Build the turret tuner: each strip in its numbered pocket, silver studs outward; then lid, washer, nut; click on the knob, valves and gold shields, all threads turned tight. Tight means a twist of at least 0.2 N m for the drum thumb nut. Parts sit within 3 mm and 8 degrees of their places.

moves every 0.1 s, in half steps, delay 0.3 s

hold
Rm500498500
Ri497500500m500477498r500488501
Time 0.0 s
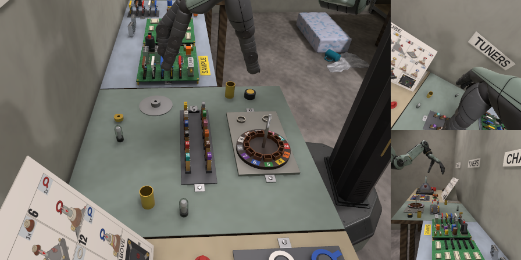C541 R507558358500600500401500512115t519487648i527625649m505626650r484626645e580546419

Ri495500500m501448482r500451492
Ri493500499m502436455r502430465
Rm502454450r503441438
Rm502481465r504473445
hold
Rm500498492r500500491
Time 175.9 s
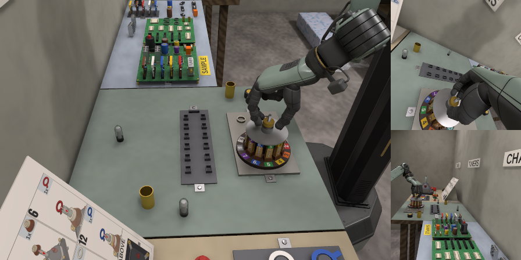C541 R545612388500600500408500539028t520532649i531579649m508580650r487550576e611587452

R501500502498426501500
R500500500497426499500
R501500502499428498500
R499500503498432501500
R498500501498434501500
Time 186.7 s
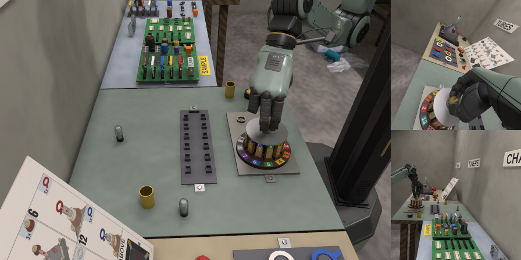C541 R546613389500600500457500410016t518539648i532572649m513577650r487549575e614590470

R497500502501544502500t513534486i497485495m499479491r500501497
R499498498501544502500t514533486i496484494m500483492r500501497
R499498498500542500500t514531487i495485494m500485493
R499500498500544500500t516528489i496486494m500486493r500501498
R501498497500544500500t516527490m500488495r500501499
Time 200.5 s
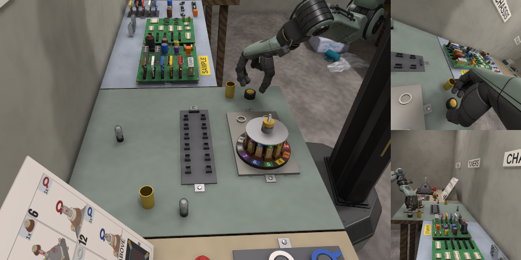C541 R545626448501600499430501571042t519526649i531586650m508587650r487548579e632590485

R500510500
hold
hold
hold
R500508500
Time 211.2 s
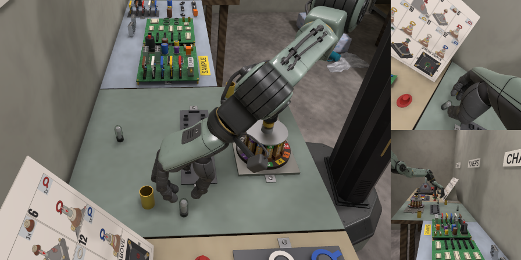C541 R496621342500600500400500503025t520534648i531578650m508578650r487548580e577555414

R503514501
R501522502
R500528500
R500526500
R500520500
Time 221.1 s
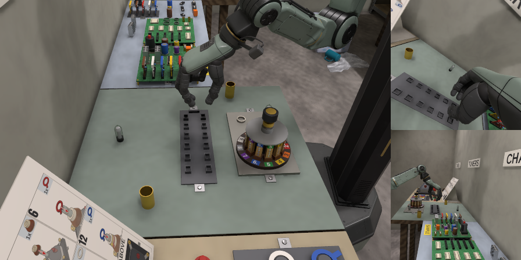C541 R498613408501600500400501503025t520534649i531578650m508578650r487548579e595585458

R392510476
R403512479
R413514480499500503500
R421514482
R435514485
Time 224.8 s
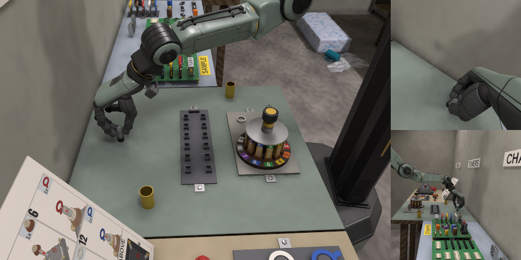C541 R452629399500600500400500503009t520542648i531570650m508571649r487548577e557559442

Rr500501497
hold
R505492501m500493497r500501497
R516478504
R536472509r500501497
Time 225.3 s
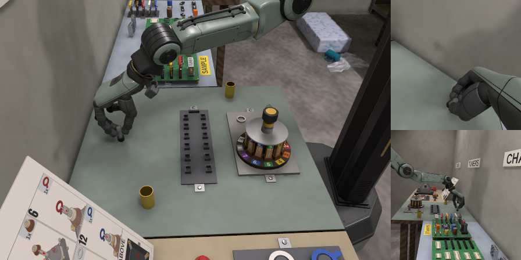C541 R452629399500600500400500503009t520542648i531570650m508570649r487549572e557559442

R555478514
R569486517
R579488518r500501499
R589490519
R595492522
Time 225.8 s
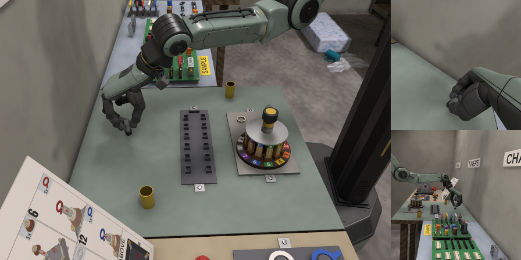C541 R461624401500600500400500503009t520542648i531570650m508571649r487550568e569570447

R604492526
R612492526
R614494527
R614496527
R614498527
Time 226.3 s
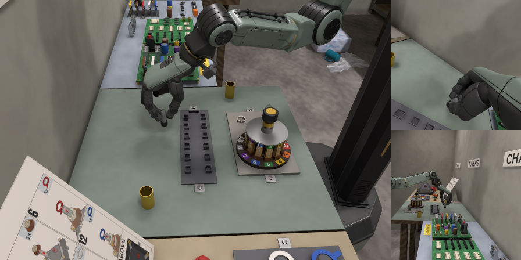C541 R484621406499600500400499503009t520542648i531570650m508571649r487551567e587581455

R614498527
R613502525
R605506523
R581510519
R552514513
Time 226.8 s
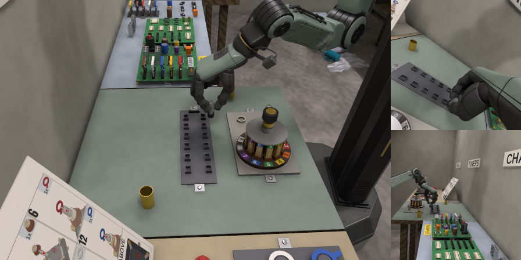C541 R516620414499600500400499503009t520542648i531570650m508571649r487551567e611589468

R525518506
R507518500
R500512500
R500508500
hold
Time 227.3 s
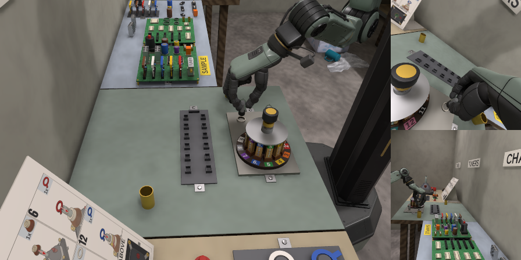C541 R535623418500600500400500503009t520542648i531570650m508571649r487551567e625591479

hold
R502502499500500504500
R502506499501500506500
R503508501500500504500
R502506499t500514496
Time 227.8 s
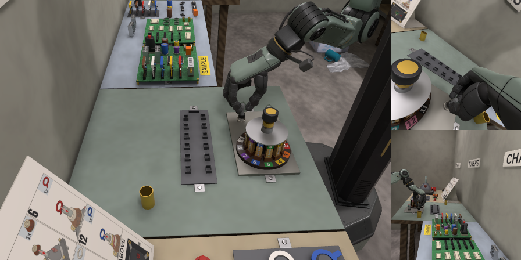C541 R535624418500600500400500503009t520542648i531570650m508571649r487551567e625591480

R500506500
R500508500
R500508500
R500506500
hold
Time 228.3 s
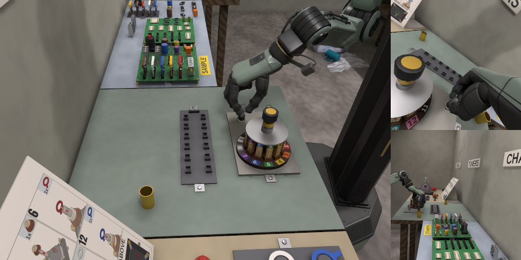C541 R535626418497600500400497503009t520542648i531569650m508571649r487551567e626590481

hold
Rt500507498i499497499m500496498
Rt499500500i500499500m500499500
Rt500499500i500501500m500501500
hold
Rt500499500i500501500m500501500
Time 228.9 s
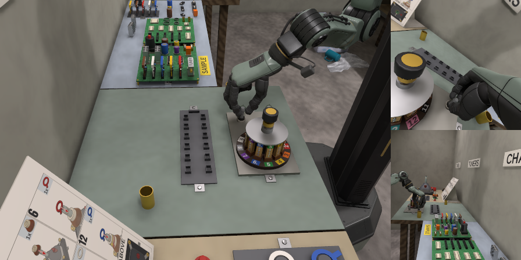C541 R535627418497600500400497503010t520542648i531570650m508571650r487551567e626590481

Ri500501500m500501500
Rt500495500i500505500m500505500r500500501
Rt500494500i500507500m500506500r500498506
Rt500496500i500505500m500504500
Rt500499500i500502500r500499506
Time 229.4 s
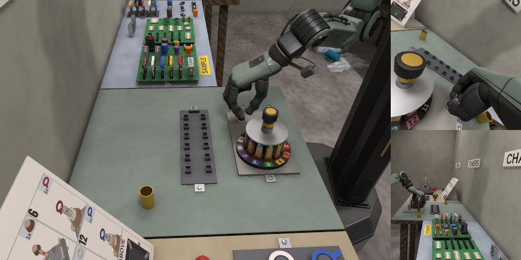C541 R535628418497600500400497503013t519540649i531572650m508573650r487551567e626590481

Rr500499507
hold
Rr500499504
R500498500
R500492500r500500501
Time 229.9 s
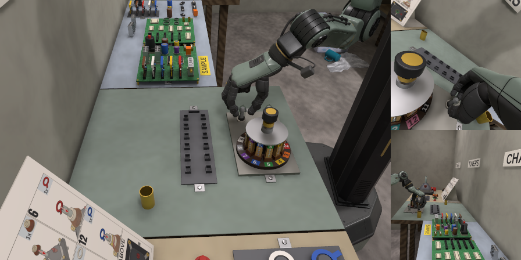C541 R535628418497600500400497503024t519535648i531578650m508578650r487549575e626590481

R500482500
R500474500
R500468500
R500470500
R500476500
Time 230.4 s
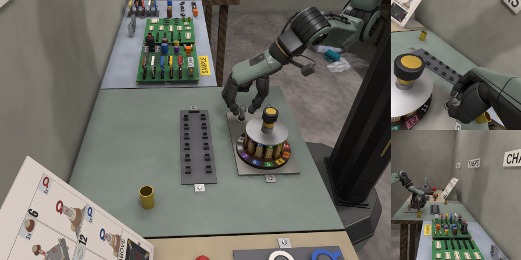C541 R535626418497600500400497503024t519535648i531578650m508578650r487548580e626590481

R500486500
R500494500
hold
hold
Rt505502500i500505501
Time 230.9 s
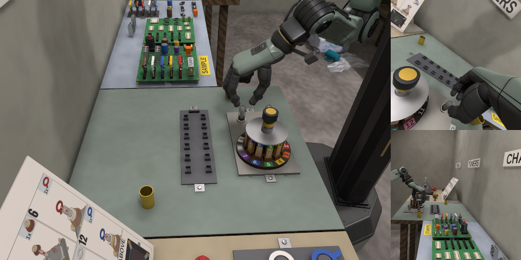C541 R535619418497600500400497503024t519535648i531578650m508578650r487548580e625591479

Rt532515497i502527501m501516505r500499508
Rt555537483i503560491m500554504r498510539
Rt555557464i503573477m499587485r494559563
Rt525566450i501559471m497580471r491612536
Rt494555456i500534475m497550470r493612494
Rt485533473r497567471
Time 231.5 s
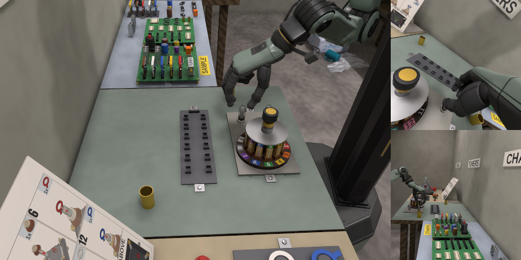C541 R535619418497600500400497503041t565558641i534622648m509615656r486550607e625591479

Rt495510490i500497502m500504495
Rt500494506i498454523m500470520r501493506
Rt498480520i495400507m500404521r504436527
Rt485468527i494394457m501374474r508384499
Rt473466524i495435436m501407431r508392448
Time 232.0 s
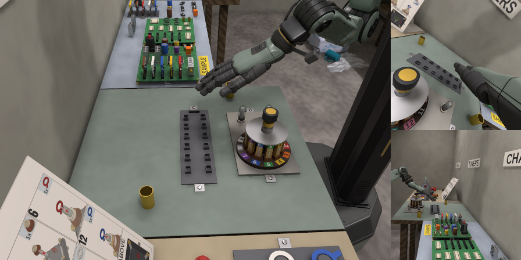C541 R535619418497600500400497503033t573623589i534668620m506682625r478672618e625591479

Rt475475514r498441432
Rt484491504r500489456
Rt494495501i500500495m500500492r502500483
Rt499497502i500500498r501501493
R507506500t500498500
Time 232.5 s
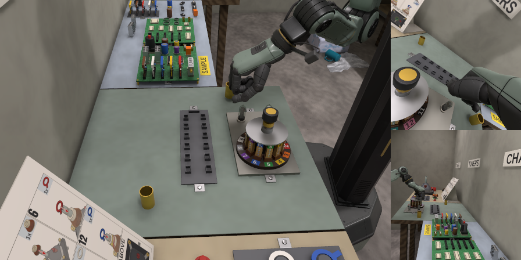C541 R535619418497600500400497503000t546582622i527550580m507548582r485544582e625591479

R520518502501500497500t500498501
R525530503500500496500t499499500
R523540503500500496500t499499500
R514538501t498500499
R507530500499500498500
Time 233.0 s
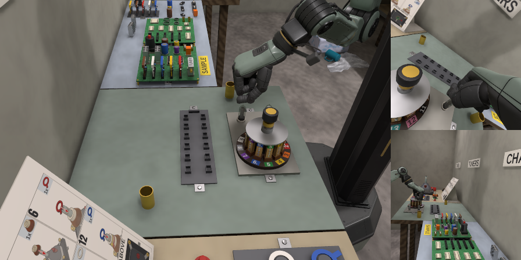C541 R538621418498600501400498503000t545578623i527550577m507548577r486545571e627590481

R502520499
R500514500
R500508500
hold
hold
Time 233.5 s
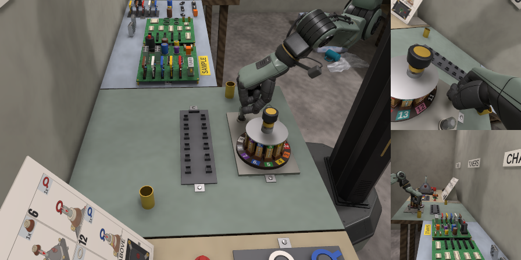C541 R541629419500600500400500503000t544577622i527550577m507548577r486545571e629590483

hold
R500504500
R500510500
R500510500
R501510502
R501510502
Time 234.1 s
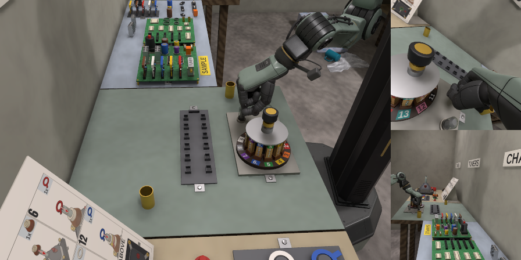C541 R541631419500600500400500503000t544577622i527550577m507548577r486545571e629590484

R501512502
R501516502
R501522502i501500500m501501500
R502526503
R503528505
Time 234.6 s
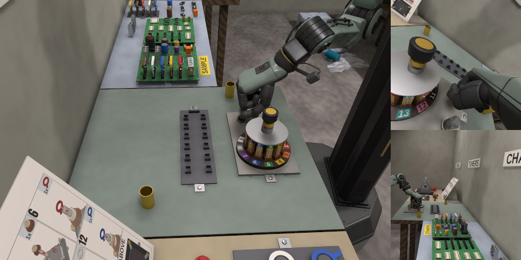C541 R541633419499600500400499503000t544577622i527550577m507548577r486545571e629590484

R503528505t499501500m500500501
Rm499500501
hold
Rm499500501
hold
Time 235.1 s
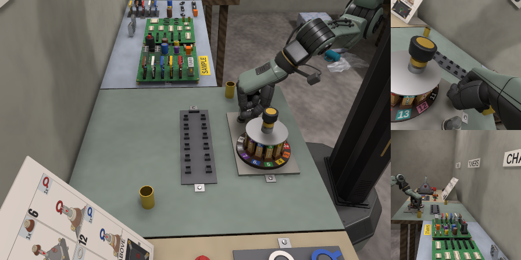C541 R540633418497600499400497503000t544577622i527550576m508548577r486545571e630590485

hold
R504504502m499501501
R508480502i501501501
R529458501501504495500
R558450503501508497500
R576472503500510500500m501499499
R580498501500512500500i499499500
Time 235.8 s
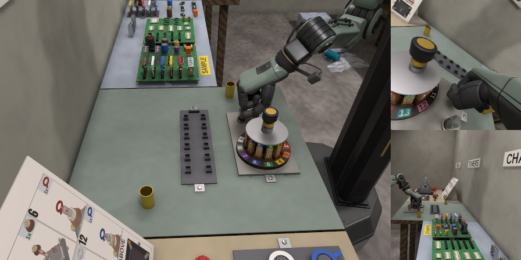C541 R542630418499600500400499504000t544577622i528551577m506549578r486545571e630590485

R554518500
R523526500
R507522500
R502514499
R500508500
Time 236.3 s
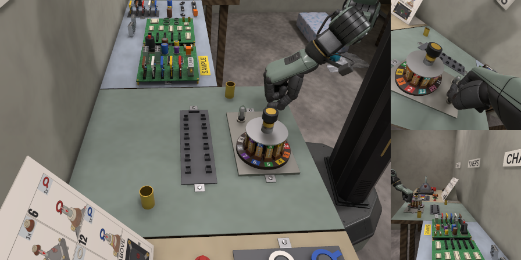C541 R559627419499600500401499511000t544577623i527551577m507548577r486545571e632589493

hold
hold
R500500500500502500500
hold
hold
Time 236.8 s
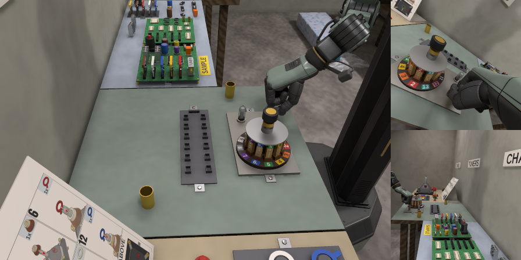C541 R559630419500600500401500511000t544577623i527550577m507548577r486545571e632589493

R500506500
R500510500
R498510501
R498510501
R501510502
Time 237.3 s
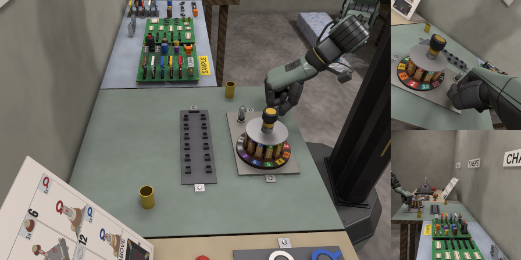C541 R559631419500600500401500512000t544577623i527550577m507548577r486545571e632589493

R501512502
R501516502i501500500
R502520503
R503524505m499500501
R503526505
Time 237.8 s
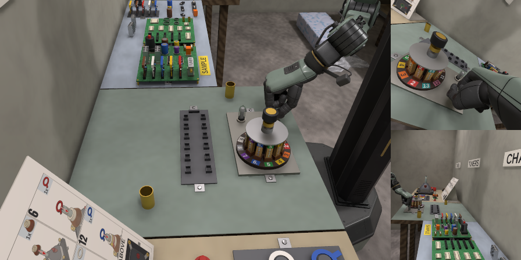C541 R559633419499600500401499512000t544577623i527550577m507548577r486545571e632589494

R503526505m499501501
R503528505
hold
hold
R503486505
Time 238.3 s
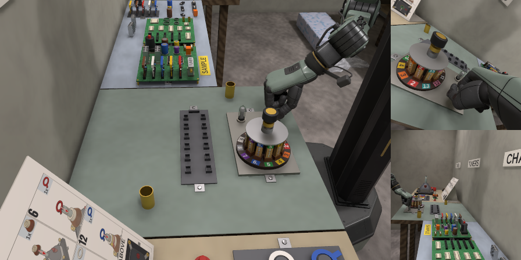C541 R559633419497600499401497512000t544577623i527551577m507548577r486545571e632589494

R504444502
R499406498
R502398499m500499500
R503436501
R500478500
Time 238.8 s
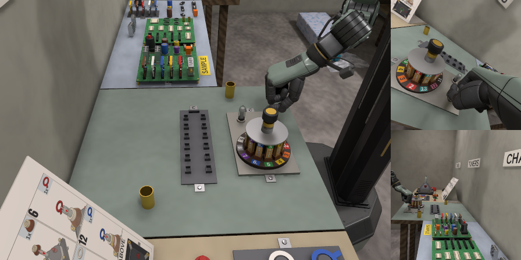C541 R559622419499600500401499512000t544577623i527551577m506549578r486545571e631589492

hold
hold
hold
Rt498494506i499494514m500499504
Rt498470522i500500548m500498525r500500502
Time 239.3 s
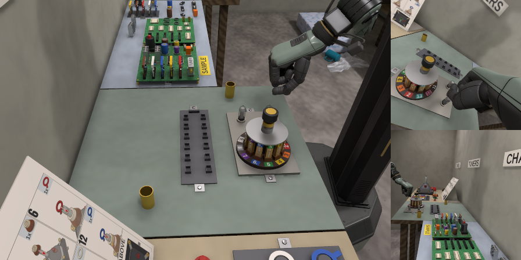C541 R559614419500600500401500512000t544577623i527551577m506548578r486545571e629590489

Rt487442527i502535570m500531561r500501504
Rt481430517i503571559m501570564r500502507
Rt478443503i503570527m501568542r500503507
Rt486466496i503540501m501543510
Ri501517496m501521500
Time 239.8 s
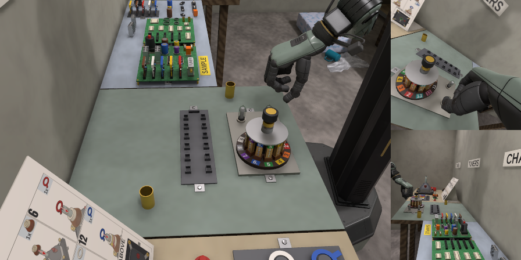C541 R559614419500600500401500512009t538534649i526564640m506559626r486546574e629590489

hold
Rt499498500i500504499
R497500499t500506501i500496501m500498500
R481496492500496500500t500510501i500491501m500493500
R464490482500492500500t500513501i500489501m500490500
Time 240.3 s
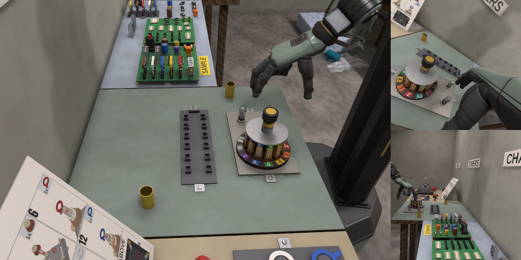C541 R559614419500600500401500512115t520488647i531625649m508625650r486549580e629590489

R439492469500490500500t500511500i500490500m500489500
R418496456500486500500t500511500i500490500m500489500
R404500446500482500500t500511500i500490500m500489500
R403502439500482500500t500511500i500489500m500489500
R403502437498482501500t500511500i500489500m500490500
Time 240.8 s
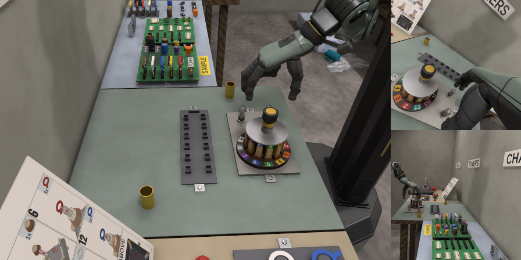C541 R549612414500600500400500506091t520503649i531612650m508613650r486549580e626590482

R406504433499482503500t500511500i500489500m500490500
R409506431499482503500t500510500i500490500m500489500
R412506427499482503500t500509500i500489500m500489500
R412508424497482502500t500507500i500494500m500489500
R413508422497480502500t500502500i500494500m500495500
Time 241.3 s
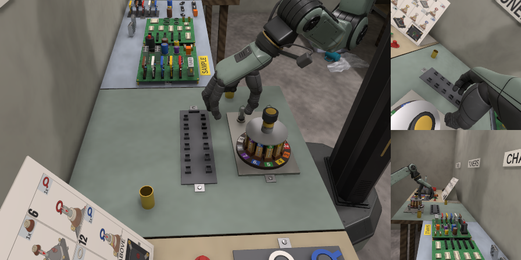C541 R522613397501600501401501488057t520520649i531594650m508596650r486549580e609589463

R416510420499480503500t500502500m500496500
R421510419499482503500
R429510421497484502500t500499500m500499500
R436510424497484502500t500501500
R444510431497486502500
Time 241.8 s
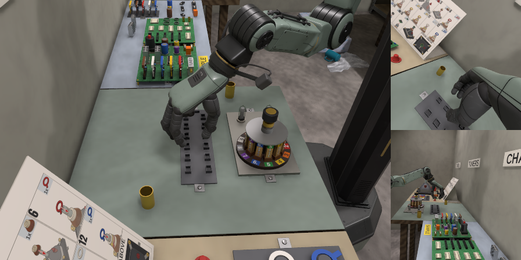C541 R498616376501600501404501470038t520527649i531584650m508584650r486549580e589580446

R454510439498488501500
R461512444499488503500
R465512446498490504500
R472514454498492501500
R482514466498494501500
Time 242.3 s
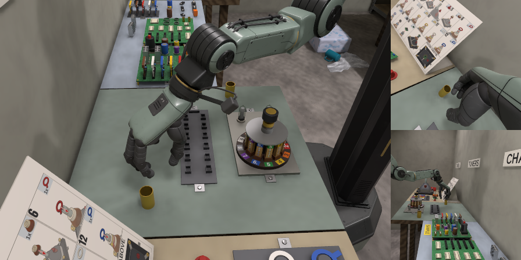C541 R482619357501600501409501458037t520528649i531583650m508584650r486549580e572565432

R494516483
R501514495
R502506499
hold
hold
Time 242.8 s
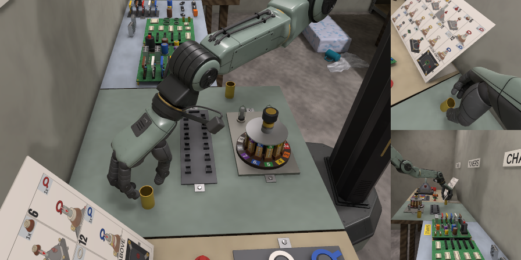C541 R476623348500600501412500453036t520528649i531583650m508584650r486549580e564552424

R502510499
R502518499
R500522500
R500522500
R500518500
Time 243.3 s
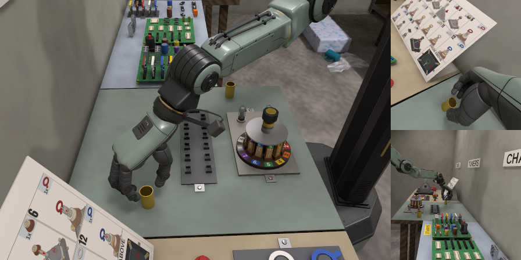C541 R477625348500600500412500453036t520528649i531583650m508584650r486549580e564552424

R500512500
R500506500
hold
hold
Rt500502500i500497500m500498500
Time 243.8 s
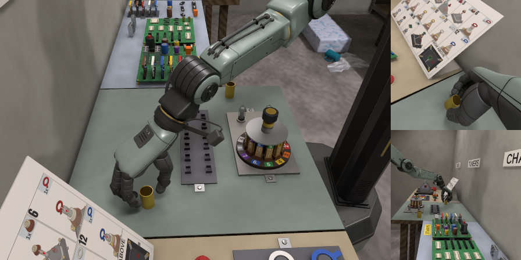C541 R477629348500600500412500453036t520528649i531583650m508584650r486549580e562550422

Rt500505500i500494500m500495500
Rt500508500i500494500m500491500
Rt500505500i500494500m500495500
Rt500504500i500495500m500495500
Rt500503499i500498499m500498499
Rt500511497i499496498m500495498r500500497
